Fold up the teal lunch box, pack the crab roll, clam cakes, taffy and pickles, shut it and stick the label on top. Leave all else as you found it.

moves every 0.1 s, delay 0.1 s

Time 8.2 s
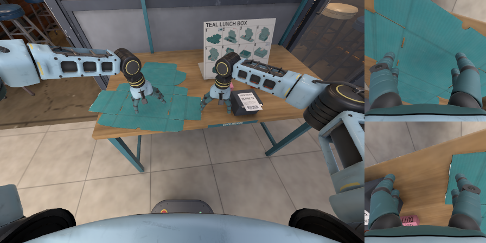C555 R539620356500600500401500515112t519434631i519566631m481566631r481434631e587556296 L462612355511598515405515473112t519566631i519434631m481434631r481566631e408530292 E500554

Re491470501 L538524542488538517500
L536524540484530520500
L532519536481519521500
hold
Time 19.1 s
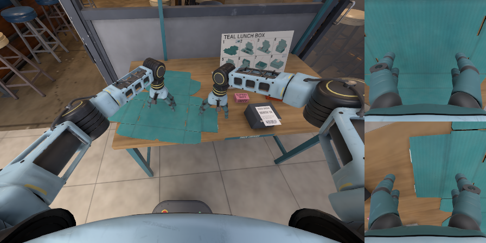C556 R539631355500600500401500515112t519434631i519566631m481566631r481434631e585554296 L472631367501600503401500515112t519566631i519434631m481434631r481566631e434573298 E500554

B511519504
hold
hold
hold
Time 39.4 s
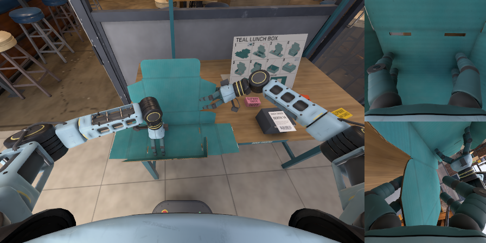C555 R524607351417554510467464413060t519462620i519538620m481538620r481462620e603575280 L472641322500600501494499600112t519566631i519433630m481433630r481566631e405581286 E500554

R500502459525496488500t499503500 Li500505503m500505502r500499501
R499500486507498497500
R498497516488500506500
R497498542473503515500 Li500505502r500498501
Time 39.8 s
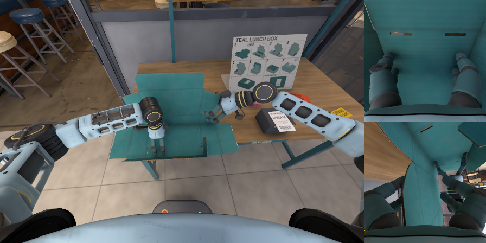C555 R524607341423561519467488406059t519463620i519538620m481538620r481462620e613571270 L472641322500600500494500600112t519567631i519433631m481434631r481567631e405581286 E500554

R495501554466507522500t500501500
R494508556465514528500
R494515555465522531500 Lt501498501m500505503
R494523552467531530500t499500500e463526514 Li500506502
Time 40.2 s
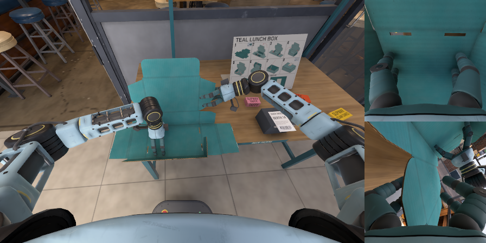C555 R523608358410544507468447422058t518464620i519538620m481538620r481462620e600577282 L472641322500600500494500600112t519566631i519433631m481433630r481566631e405581286 E500554

R495528549468537526500t500499500e473524505
R496532544469539518500
R500534537470537511500 Lm500506502
R515533522476528506500 Lt500498501
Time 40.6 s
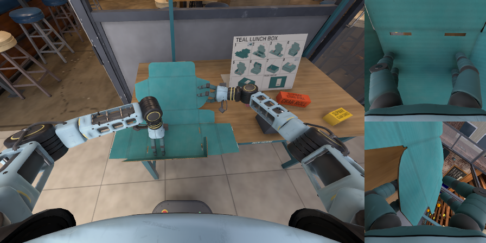C555 R522617375409525532464415463059t518463620i519538620m481538620r481462620e589585285 L472641322500600500494500600112t519566631i519434631m481433631r481566631e405581286 E500554

R531531505482517500500 Li500506502
R539526488486506488500t500499500
R537523476486497477500e531472496
R530518473487493472500 Lm500506502r500497500
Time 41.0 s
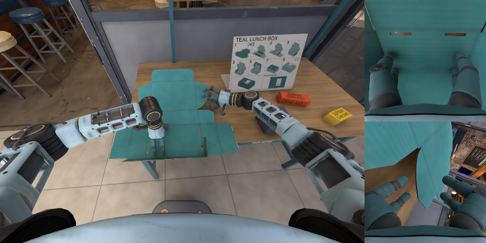C555 R531627377417537541455411489060t518462620i519538620m481538620r481462620e592586283 L472641322500600500494500600112t519566631i519434631m481433631r481566631e405581286 E500554

R523514476488493475500 L499509500
R515509484492495483500
Lt500497500
hold
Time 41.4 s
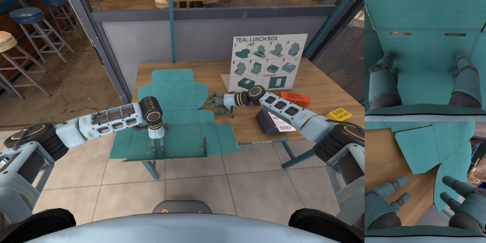C555 R539632369427561530435424495060t518462620i519538620m481538620r481462620e600577282 L472641322500600500494500600112t519566631i519434631m481433631r481566630e405581286 E500554

Lm500507502r500498501
Lr500498502
Lt500498501
Lt500498502i500507503
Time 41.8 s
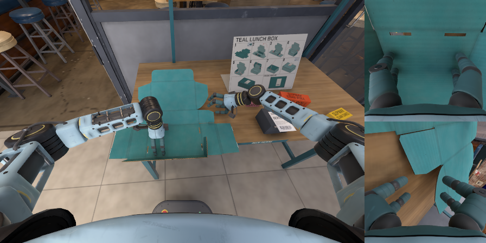C555 R539632369428563529434425495060t518462620i519538620m481538620r481462620e600576283 L472641322500600500494500600112t519566630i519433631m481433631r481566631e405581286 E500554

Lr500497502
R499501501 Lm500507503
hold
hold
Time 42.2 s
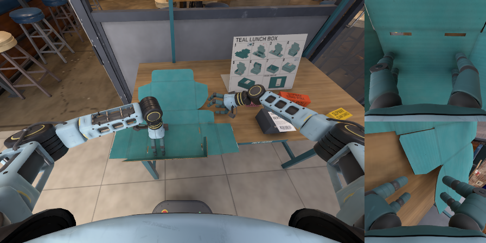C555 R539632369428563529434425495060t518462620i519538620m481538620r481462620e600576283 L472641322500600500494500600112t518566631i519433631m481434631r481566631e405581286 E500554

hold
R492503498500501499500 Lt500497501i500508503r500497501
R485505495500502500500 Lm500508503
R479505495
R477503496
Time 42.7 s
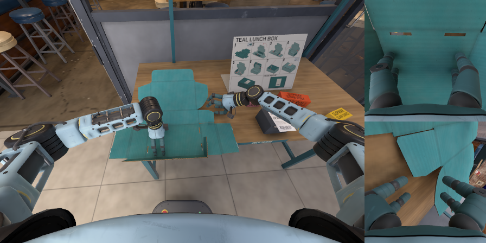C555 R537633368428563530433426496060t518462620i519538620m481538620r481462620e600576283 L472641322500600500494500600112t518566631i519433631m481433631r481566631e405581286 E500554

R478501498
R481499499500500499500
R488494498500499497500
R493488496499499493500 Li500508502r500497500
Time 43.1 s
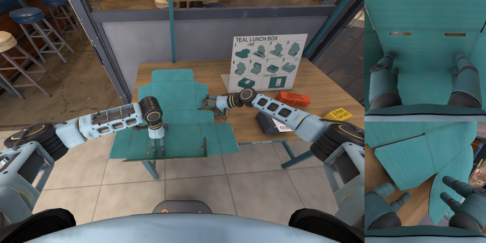C555 R530634367428563530433426497060t518462620i519538620m481538620r481462620e599577284 L472641322500600500494500600112t518566631i519434631m481433631r481566631e405581286 E500554

R494484493498498489500
R493482490497496485500e502472510
R489484486495495481500t500501500e497468513 Lm500509503
R486486483494495478500 Lt501497501i500508503
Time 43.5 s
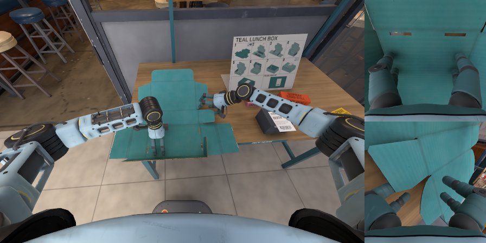C555 R528629365435571527426433496061t518461620i519538620m481538620r481462620e600571286 L472641322500600500494500600112t518566631i519434631m481433631r481566630e405581286 E500554

R482488480493495475500
R478490478492495472500 Lr500497502
R473493476491496470500
R469496476490496469500 Lt500497501
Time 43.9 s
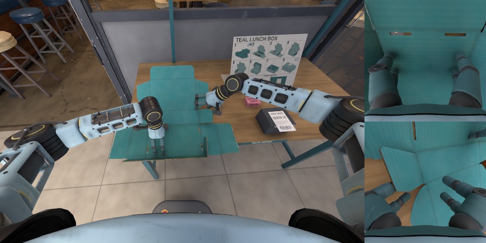C555 R522626358455588518411455495060t518462620i519538620m481538620r481462620e595560292 L472641322500600500494500600112t519566631i519434631m481434631r481566630e405581286 E500554

R466499478492498473500e447480525 Lr500496502
R465502481495499477500
R465507484499500482500 Lm500509503
R466511489501500485500
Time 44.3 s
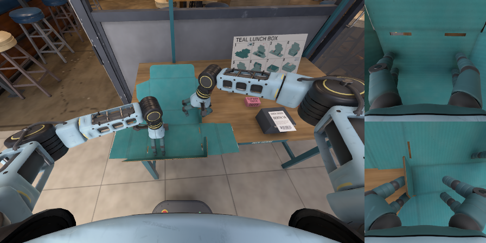C555 R513625350485599508401486495060t518462620i519538620m481538620r481461620e579553300 L473641322500600500494500600112t519566631i519434631m481434631r481566631e405581286 E500554

R468515495503500490500r500502500
R472517501504500495500
R477519505505500499500
R483519507506500500500r500503500
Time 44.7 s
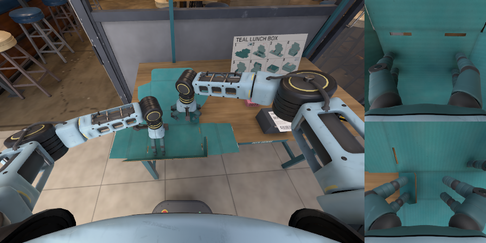C555 R502630348500599510400500495060t518462620i519538620m481538620r481461620e564554303 L473641322500600500494500600112t519566631i519434631m481434631r481566631e405581286 E500554

R488518508505499501500 Li500509503
R491515507504499501500 Li500509504
R495510505r500502499
R498505502502500500500 Lm500509503
